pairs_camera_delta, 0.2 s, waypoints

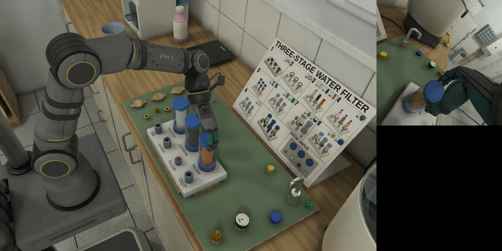R 58 38 868, 1 69 73, 26 70 -66, 48, tips 12 8 104, 17 69 105, 3 69 105. Base. Camera 822, -1 -69 -72

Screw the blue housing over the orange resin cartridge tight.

position x=+0 y=+0 z=+0 rotation rx=+0.2 ry=+23.9 rz=+25.7 grip=-15 thumb thumb_x=+2 thumb_y=+17 thumb_z=-2 index index_x=-1 index_y=-11 index_z=-1 middle middle_x=+0 middle_y=-6 middle_z=-1 | base forward=+0 left=+0 turn_left=+0.0
